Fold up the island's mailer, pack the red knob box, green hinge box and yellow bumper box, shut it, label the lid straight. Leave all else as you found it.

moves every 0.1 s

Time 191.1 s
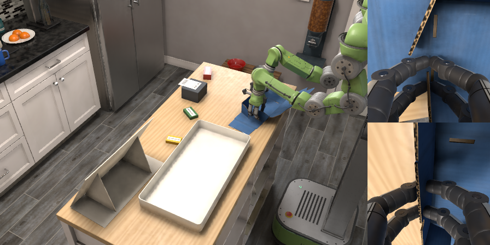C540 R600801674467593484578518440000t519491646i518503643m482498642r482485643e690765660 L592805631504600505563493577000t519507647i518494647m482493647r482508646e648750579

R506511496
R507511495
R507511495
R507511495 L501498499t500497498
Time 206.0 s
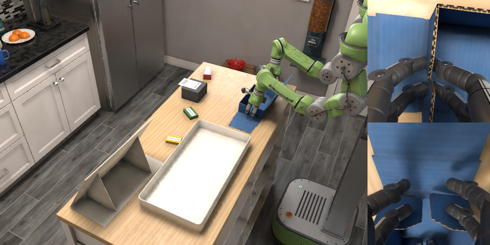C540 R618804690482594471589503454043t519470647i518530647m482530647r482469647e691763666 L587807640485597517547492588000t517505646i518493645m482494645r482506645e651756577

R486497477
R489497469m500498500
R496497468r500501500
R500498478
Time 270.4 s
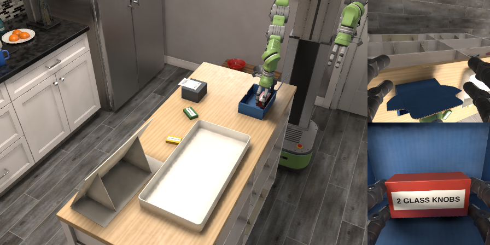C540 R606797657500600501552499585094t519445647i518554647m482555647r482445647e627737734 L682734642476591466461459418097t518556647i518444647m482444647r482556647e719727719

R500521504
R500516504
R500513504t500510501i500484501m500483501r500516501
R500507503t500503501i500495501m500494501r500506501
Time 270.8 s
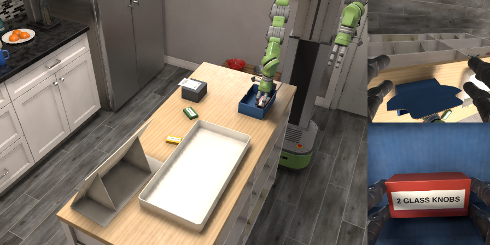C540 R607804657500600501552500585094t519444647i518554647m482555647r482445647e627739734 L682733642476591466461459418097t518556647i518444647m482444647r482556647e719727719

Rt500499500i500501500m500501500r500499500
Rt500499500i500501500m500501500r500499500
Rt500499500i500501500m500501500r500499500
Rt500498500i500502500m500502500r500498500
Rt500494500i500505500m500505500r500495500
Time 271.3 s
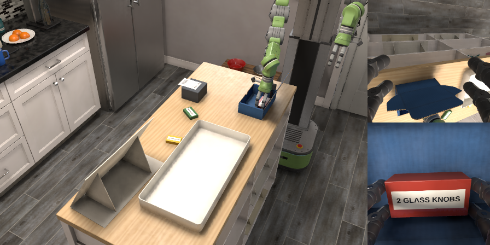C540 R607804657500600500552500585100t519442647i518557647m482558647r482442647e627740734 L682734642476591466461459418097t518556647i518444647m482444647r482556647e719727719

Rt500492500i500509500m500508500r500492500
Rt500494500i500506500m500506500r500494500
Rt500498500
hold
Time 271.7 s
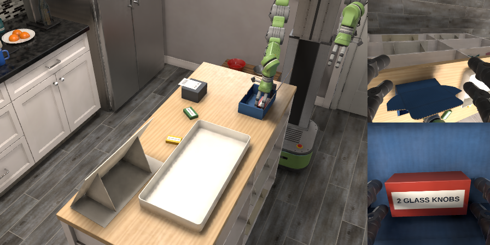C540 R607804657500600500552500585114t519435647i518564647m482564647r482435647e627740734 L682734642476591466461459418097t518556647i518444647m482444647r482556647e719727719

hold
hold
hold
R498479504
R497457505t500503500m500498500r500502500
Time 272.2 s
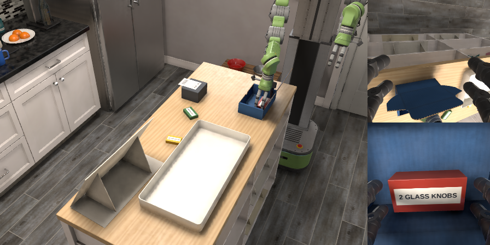C540 R606798657500600500552500585114t519435647i518564647m482565647r482435647e627739735 L682734642476591467461459418097t518556647i518444647m482444647r482556647e719727719

R496446506t500509500i500494500m500493500r500507500
R496448510499500500500t500512500i500490500m500489500r500511500
R493449516496499501500i500490500m500489500r500511500
R491452522492497503500t500506500i500490500m500489500r500511500
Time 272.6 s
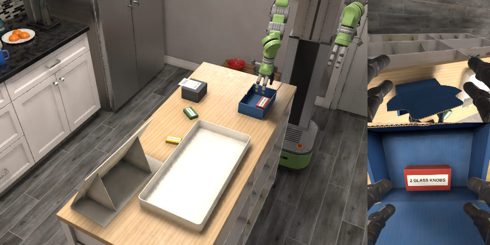C540 R604777661498600495551505586092t519447647i518555647m482553647r482447647e626734738 L682734642476591467461459417097t518556647i518444647m482444647r482556647e719727719

R489453526490497504500t500504500i500490500m500489500r500511500
R488454528490497503500t500504500i500490500m500489500r500511500
R487455528491497503500t500506500i500490500m500489500r500511500
R487455528491497504500t500507500i500490500m500488500r500512500
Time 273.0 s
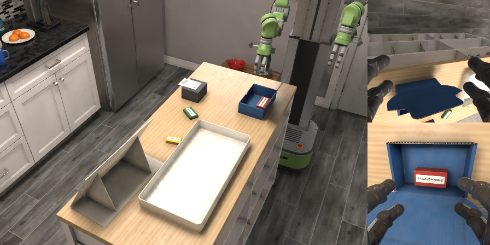C540 R599758671493598479546521586075t519453647i518543647m482540647r482459647e627734749 L682733643476591466461459418097t518556647i518444647m482444647r482556647e719727719

R487455528490497504500t500508500i500489500m500488500r500512500
R488455528490497503500t500508500i500489500m500488500r500512500
R487455529490497503500t500509500i500488500m500488500r500512500
R488458527490497503500t500512500i500488500m500494500r500506500
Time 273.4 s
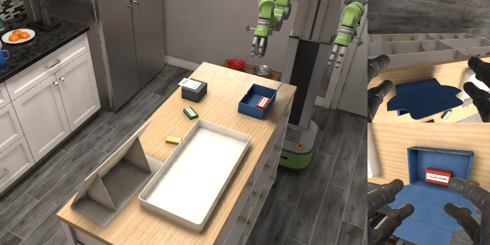C540 R594738681489593464541537583051t519463647i518530647m482526647r482474647e627730759 L682734642476591467461459418097t518556647i518444647m482444647r482556647e719727719

R492474518494498502500t500512499i500494499m500495499r500505499
R496490508m500498499r500502499
Rt500503499i500492498m500492498r500508498
Rt500501500i500498500m500499500r500501500
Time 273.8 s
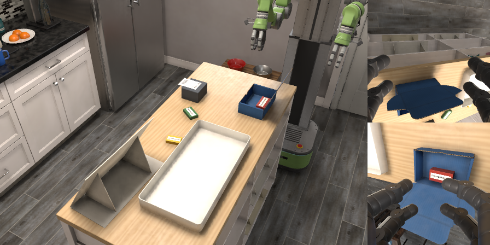C540 R593734684489591461540540582034t519473646i518523646m482521646r482479646e626729762 L682733643476591466461459418097t518556647i518444647m482444647r482556647e719727719

Rm500499500r500501500
Rt500507499i500493498m500493498r500507498
Rt500504501i500501501m500502501r500499501 B500501499
Rt500503499i500494498m500496499r500504499 B500505493
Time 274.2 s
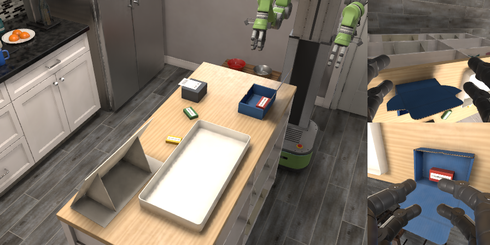C540 R593734684489591461540540582027t519478646i518520646m482519646r482481646e626729762 L681734642476591466460459418097t518556647i518444647m482444647r482556647e719728719

Rt500500501i500504501m500505502r500495502 B500511484
Rm500503501 B500518474
Rm500504501r500496501 B499524465
B499533454
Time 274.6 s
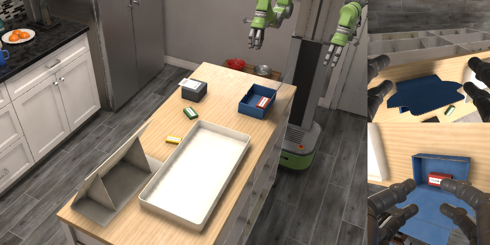C540 R591734688487591462545540580029t519477647i518522646m482522647r482478647e629728763 L677734641474591468455460420097t518556647i518444647m482444647r482556647e719728715

B500543443
R504496512499500501500 B506552430
B508555425
B502551428
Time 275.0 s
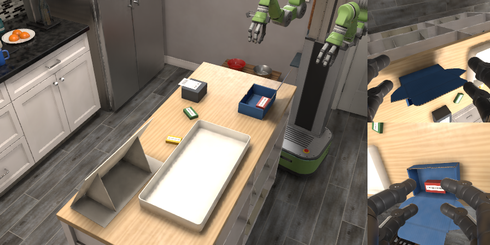C540 R593732704478591464559542569029t519477647i518523646m482523647r482477647e642728766 L668732641468591472441458431097t518556647i518444647m482444647r482556647e722728703

R495507486 B498550426
B499551423
B500553419
B500555416
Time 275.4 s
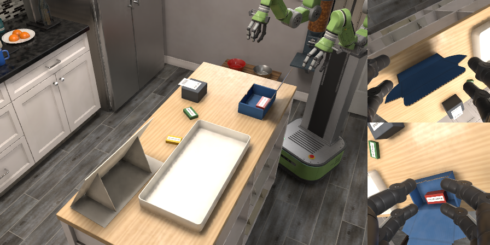C540 R593735714472591471573540555029t519477647i518523646m482523647r482477647e656729766 L652734636464591482427460445097t518556647i518444647m482444647r482556647e721728687

B500557415
B501558414
B502559414
B502558416
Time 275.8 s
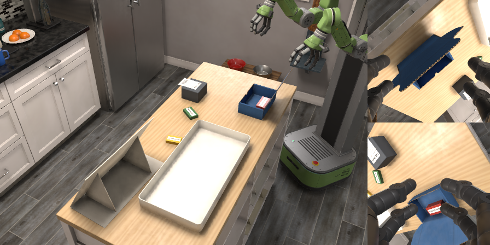C540 R601734732465591478585541535029t519477647i518523646m482523647r482477647e674729766 L639733642460591491416459465097t518556647i518444647m482444647r482556647e717728673

B502558418
B502555421
B502552425
B502548430
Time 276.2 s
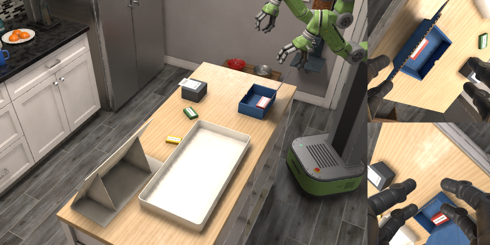C540 R609734743461591487590540515029t519477647i518523646m482523647r482477647e689729760 L626734647459591500410459485097t518556647i518444647m482444647r482556647e709728660

B501545436
B500540443
B500535450
B500530457
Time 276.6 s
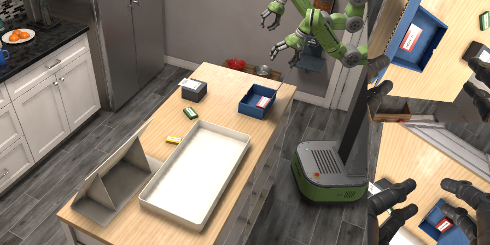C540 R617734750460591493591541500029t519477647i518523646m482523647r482477647e699729754 L618734652459591507409459500097t518556647i518444647m482444647r482556647e702728652

B500525465
L501499502 B500519473
B500512482
B500506491
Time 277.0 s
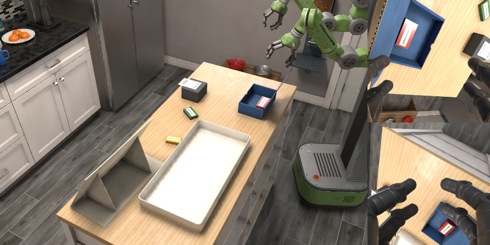C540 R621734753459591496591540494029t519477647i518523646m482523647r482477647e703729750 L615734655460591510409459506097t518556647i518444647m482444647r482556647e698728649

B500504495
B501509492
B502517484
B503527476
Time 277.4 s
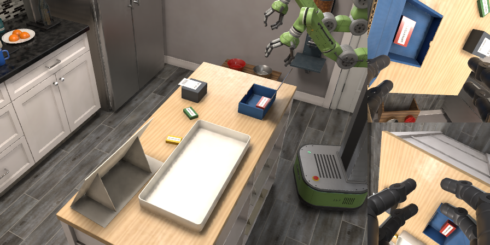C540 R622734755459591497591541490029t519477647i518523646m482523647r482477647e704729748 L613733657460591511409459510097t518556647i518444647m482444647r482556647e696728646

B505535469
B506543462
B508549456
B508553452
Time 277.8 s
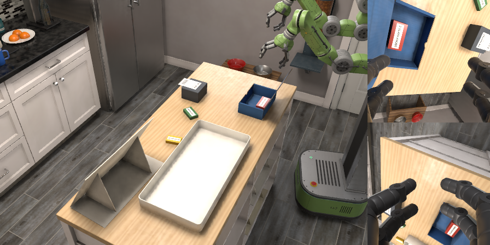C540 R625734750459591502589541480029t519477647i518523646m482523647r482477647e706729736 L605734654462591516411459519097t518556647i518444647m482444647r482556647e687728636

B510557448
B510561444
B511564441
B511565441
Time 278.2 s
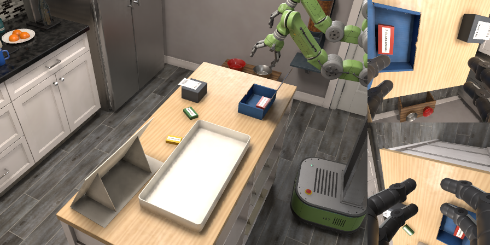C540 R630734746460591509585541466029t519477647i518523646m482523647r482477647e707729720 L594734655465591521415459534097t518556647i518444647m482444647r482556647e672728624

B511564442
B510562443
B510560445
B509556449
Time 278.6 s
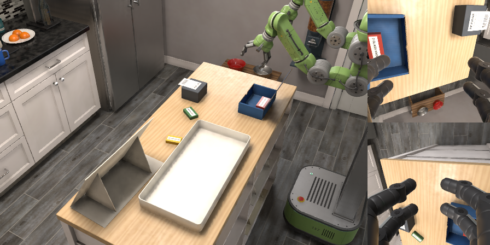C540 R632734740462591515578541453029t519477647i518523646m482523647r482477647e705729702 L582734656469591527422459547097t518556647i518444647m482444647r482556647e655728614

B508551454
B507545459
B506539465
B504530472
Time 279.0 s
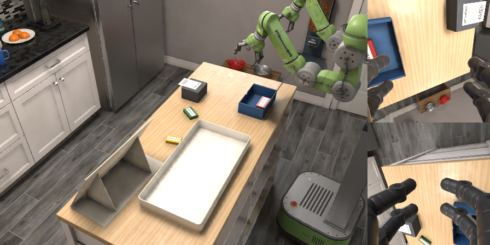C540 R633734737464591520572540444029t519477647i518523646m482523647r482477647e701729690 L574734659472591530428459556097t518556647i518444647m482444647r482556647e641728608

B503522479
B502514487
B501507494
B497505493
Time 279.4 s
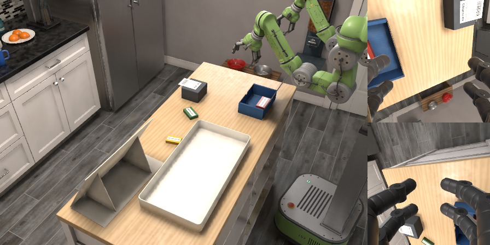C540 R634734736465591521570540442029t519477647i518523646m482523647r482477647e700729686 L573734660473591531430459558097t518556647i518444647m482444647r482556647e636728606

B493510485
B488518473
B485526462
B481533452
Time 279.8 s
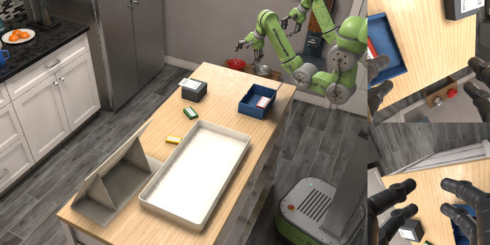C540 R645734734466591523565540436029t519477647i518523646m482523647r482477647e704729678 L577734664476591533435459564097t518556647i518444647m482444647r482556647e635728603

B477539443
B474544435
B472549429
B471553424
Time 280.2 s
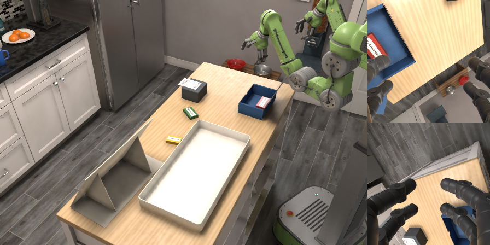C540 R665734722472591530552541425029t519477647i518523646m482523647r482477647e713729658 L585734666483591537448459575097t518556647i518444647m482444647r482556647e631728597

B470555419
B469557417
B468557416
B469556418
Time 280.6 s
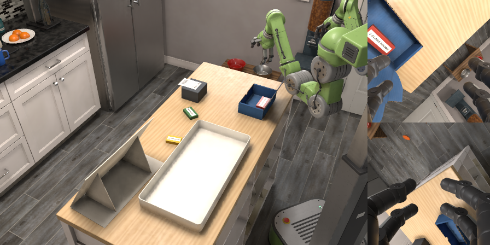C540 R687734704479591535532541414029t519477647i518523646m482523647r482477647e718729631 L596734669492591540468459585097t518556647i518444647m482444647r482556647e625728591

B470555420
B471552425
B473548431
B476543437
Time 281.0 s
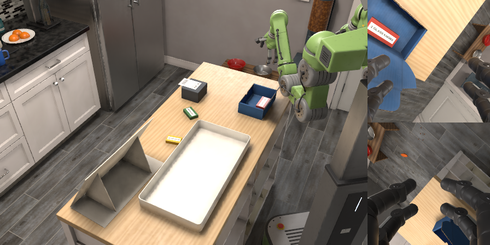C540 R702734683488591539513541410029t519477647i518523646m482523647r482477647e717729605 L605734668501591541486459590097t518556647i518444647m482444647r482556647e617728587

B479537446
B482531454
B485524465
B490516475
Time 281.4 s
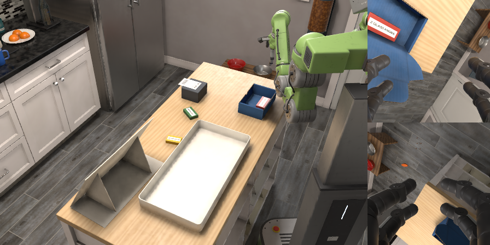C540 R708734670493591540502541409029t519477647i518523646m482523647r482477647e714729589 L611734667506591541498459591097t518556647i518444647m482444647r482556647e612728585

B494508487
hold
hold
hold
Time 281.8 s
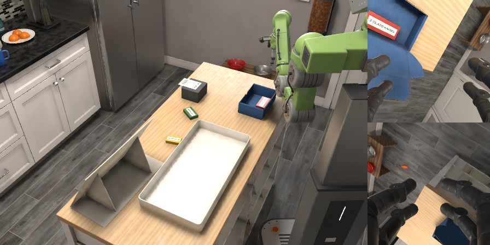C540 R710734669493591540501540409029t519477647i518523646m482523647r482477647e713729587 L612734667507591541499459591097t518556647i518444647m482444647r482556647e611728584

hold
hold
hold
hold
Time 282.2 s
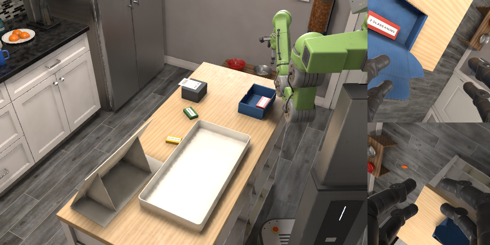C540 R710734669493591540501541409029t519477647i518523646m482523647r482477647e713729586 L612734667507591541499459591097t518556647i518444647m482444647r482556647e611728584

hold
hold
L480507494
L459514489
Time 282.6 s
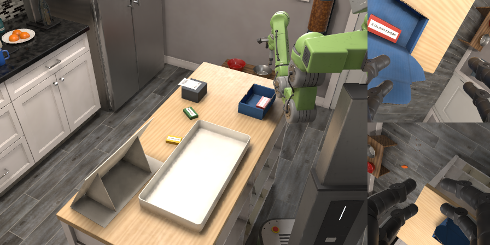C540 R710734669493591540501540409029t519477647i518523646m482523647r482477647e713729586 L607736666506591541499459591097t518556647i518444647m482444647r482556647e610728583

L447518486
L447518486
L448518486
L449518487
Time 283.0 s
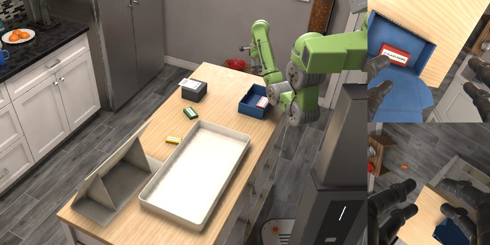C540 R710734669493591540501541409029t519477647i518523646m482523647r482477647e713729586 L585743661507591541499459591097t518556647i518444647m482444647r482556647e603733579

L449518487
L450517487
L450518487
L449518486
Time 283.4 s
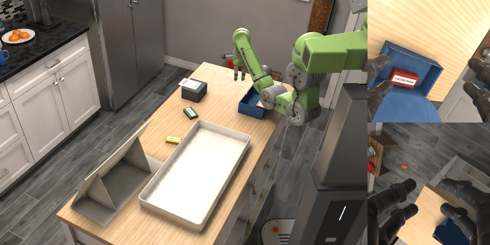C540 R710734669493591540501540409029t519477647i518523646m482523647r482477647e713729586 L564751656507591541499459591097t518556647i518444647m482444647r482556647e595736576

L449517486
L449518487
L450518487
L452518487t500502500i500497500m500498500r500503500
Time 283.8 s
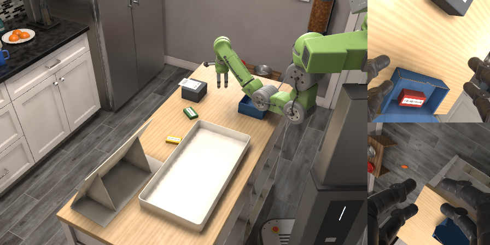C540 R710734669493591540501541409029t519477647i518523646m482523647r482477647e713729586 L542759651507591541499459591097t518556647i518444647m482444647r482556647e587737576

L455519488498498501500t500505500i500495500m500495500r500505500
L458521489496495500500r500505500
L463522491492491500500
L467524492489488501500
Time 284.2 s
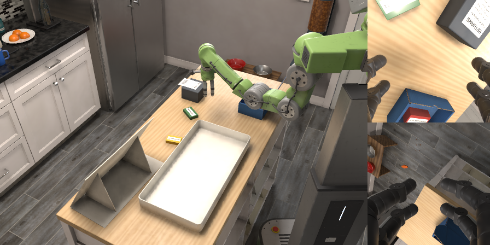C540 R710734669493591540501541409029t519477647i518523646m482523647r482477647e713729586 L525769647505594533491467594106t518561647i518439647m482439647r482561647e578736578

L470525493487487501500
L472525493486487500500
L472525494486486500500
L472526494486486501500
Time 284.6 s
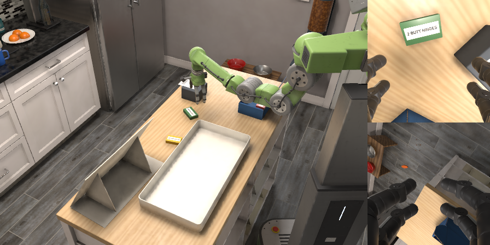C540 R710734669493591540501541409029t519477647i518523646m482523647r482477647e713729586 L512780644502599515473486595106t518561647i518439647m482439647r482561647e570732584

L471527494486486501500
L473524495487487501500
L484514496492492501500
hold
